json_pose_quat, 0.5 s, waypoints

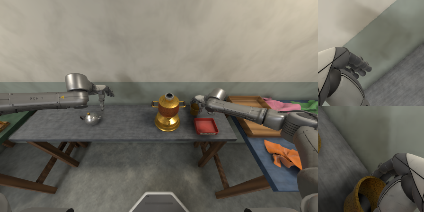R 719 -279 50, 0 0 -100, 90 43 0, 63, tips 12 10 134, 25 88 135, 6 89 136, -11 83 131. L 637 318 204, 0 0 -100, -99 10 0, 104, tips 9 10 133, 25 -112 134, 7 -113 136, -11 -113 131. Base. Head 0 46. Camera 137 0 682, 69 0 -72, 0 -100 0
{"right": {"position": [0.719, -0.279, 0.050], "rotation": [0.002, -0.532, -0.847, 0.001], "gripper": 0.063, "thumb": [0.012, 0.010, 0.134], "index": [0.025, 0.088, 0.135], "middle": [0.006, 0.089, 0.136], "ring": [-0.011, 0.083, 0.131]}, "left": {"position": [0.637, 0.318, 0.204], "rotation": [0.001, 0.671, -0.742, 0.001], "gripper": 0.104, "thumb": [0.009, 0.010, 0.133], "index": [0.025, -0.112, 0.134], "middle": [0.007, -0.113, 0.136], "ring": [-0.011, -0.113, 0.131]}, "base": [0.000, 0.000, 0.000], "head": [0.000, 0.800]}

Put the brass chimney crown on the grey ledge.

{"right": {"position": [0.718, -0.278, 0.045], "rotation": [0.001, -0.532, -0.847, 0.000], "gripper": 0.047, "thumb": [0.009, 0.028, 0.133], "index": [0.024, 0.079, 0.134], "middle": [0.006, 0.080, 0.134], "ring": [-0.011, 0.081, 0.131]}, "left": {"position": [0.637, 0.319, 0.204], "index": [0.025, -0.113, 0.136]}}
